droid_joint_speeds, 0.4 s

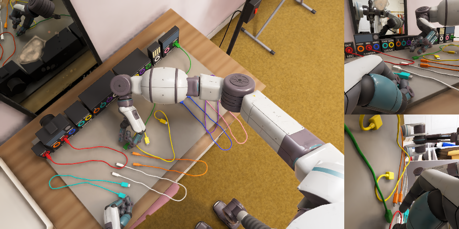R joints 82 20 -69 68 120 -97 -159, 666 71 53, -12 76 -64, -99 -13 3, 13, tips 22 35 153, 23 82 155, 9 54 92. L joints 2 14 19 126 65 -65 -14, 484 238 -6, 14 -57 -81, -94 18 -28, 0, tips 48 -79 126, 30 -53 80, 8 -50 80. Torso joints 481. Base. Camera 374 84 1095, 22 -22 -95, -70 -71 0

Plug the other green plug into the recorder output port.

[-0.05, -0.02, -0.01, -0.06, -0.05, -0.01, -0.08, 0.90, 0.000, 0.000, 0.000, 0.000, 0.000, 0.000, 0.000, 0.000, 0.000, 0.00, 0.00, 0.00, 0.00, 0.00, 0.00, 0.00, 1.00, 0.000, 0.000, 0.000, 0.000, 0.000, 0.000, 0.000, 0.000, 0.000, 0.000, 0.000, 0.000, 0.000]
